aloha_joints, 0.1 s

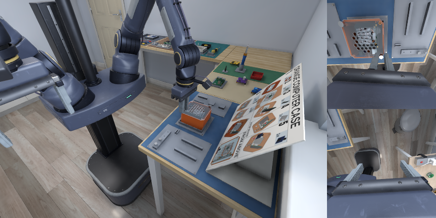R joints 5 1 2 107 -21 72 4, 362 -300 273, 0 0 -100, 0 -100 0, 110. L joints -22 42 -14 103 -15 41 20, 460 124 83, 0 0 -100, -6 -100 0, 16. Torso joints 531. Base. Camera 716 -312 484, -50 60 -62, 78 62 -4
[-0.391, 0.737, -0.251, 1.791, -0.266, 0.716, 0.349, 0.15, 0.090, 0.015, 0.035, 1.876, -0.369, 1.253, 0.064, 1.00, 0.531, 0.000, 0.000, 0.000]

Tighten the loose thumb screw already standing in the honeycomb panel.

[-0.489, 0.760, -0.385, 1.793, -0.124, 0.700, 0.766, 0.15, 0.090, 0.015, 0.035, 1.876, -0.369, 1.253, 0.063, 1.00, 0.531, 0.000, 0.000, 0.000]
